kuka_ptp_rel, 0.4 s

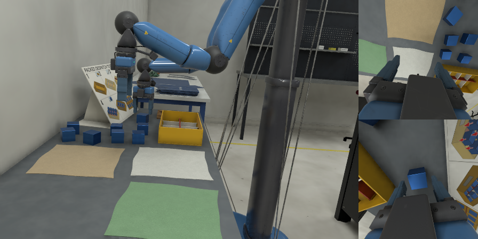R joints -12 13 73 0 -87 -64, 500 -125 859, -1 1 -100, 97 -24 -1, 68. L joints 16 17 96 0 -114 -16, 511 342 1021, 0 0 -100, 0 -100 0, 94. Torso joints 822. Base. Camera 347 1302 1193, -2 -97 -25, -100 0 7

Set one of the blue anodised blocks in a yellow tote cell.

R: PTP_REL {A1 0.04, A2 0.59, A3 -3.97, A4 -0.03, A5 3.55, A6 -0.03}
L: PTP_REL {A1 -0.02, A2 0.03, A3 -0.06, A4 -0.01, A5 0.02, A6 0.02}
